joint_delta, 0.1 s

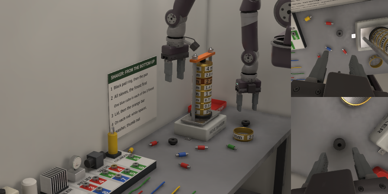R joints -11 44 68 74 2 -5 -123, 315 -141 83, 0 0 -100, 75 66 0, 56. L joints 1 38 26 87 0 28 -20, 483 192 274, 2 0 -100, -33 -94 0, 48. Torso joints 891. Base. Camera -358 1722 776, 51 -80 -32, -85 -53 -1

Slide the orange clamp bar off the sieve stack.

L494441473521498572368500 B500500500
